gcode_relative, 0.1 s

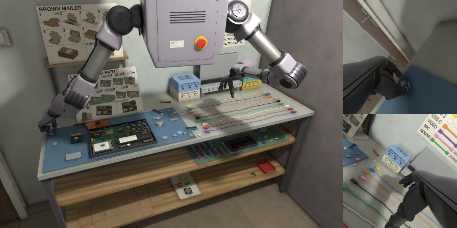R 320 -370 173, 0 0 -100, 97 25 0, 96, tips 15 -12 123, 26 105 124, 5 106 125, -16 106 122, -40 102 103. L 295 665 30, -1 -1 -100, -22 -98 1, 6, tips 14 -33 125, 22 -65 126, 5 -44 74, -11 -40 66, -27 -37 60. Base. Camera -918 222 814, 84 -17 -52, -20 -98 0

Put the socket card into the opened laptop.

T2 G91 G1 X0.0 Y-0.1 Z0.8 A0.0 B0.0 C0.0 S0.0
